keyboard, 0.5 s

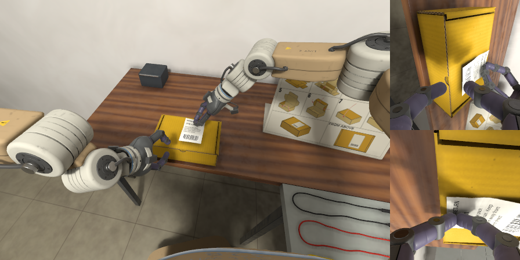R 5 460 440, -53 84 10, -15 3 -99, 0, tips 0 -5 141, 0 8 143. L -84 419 284, 36 67 65, 10 -72 69, 20, tips 0 19 146, 0 -18 147. Base. Camera 1408, 0 76 65, 100 0 0

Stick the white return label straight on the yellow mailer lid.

R> r9 w1 z11 thumb 0 -3 0 index 0 3 0 L> a33 r12 w5 k4 j3 z38 thumb 0 24 0 index 0 -24 0
